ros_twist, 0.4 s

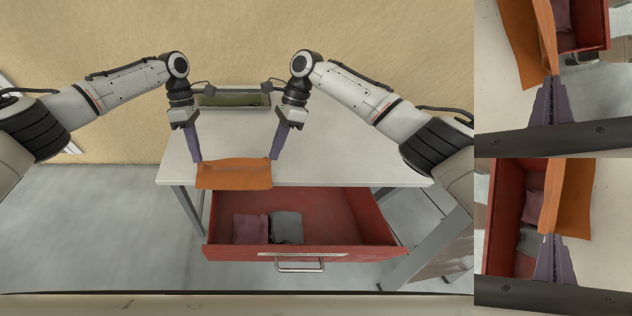R 505 -115 884, -33 20 -92, 94 2 -33, 1. L 496 125 881, -39 -12 -91, -92 3 39, 2. Base. Head 0 52. Camera 145 0 1329, 62 0 -79, 0 -100 0

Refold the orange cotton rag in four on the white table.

right_twist: {linear: {x: 0.064, y: -0.003, z: -0.062}, angular: {x: -0.02, y: -0.01, z: 0.00}}
right_gripper: {position: 0.000}
left_twist: {linear: {x: 0.056, y: -0.004, z: -0.060}, angular: {x: 0.02, y: 0.03, z: 0.00}}
left_gripper: {position: 0.006}
cmd_vel: {linear: {x: 0.000, y: 0.000}, angular: {z: 0.000}}
head: {pan: 0.00, tilt: 0.00}
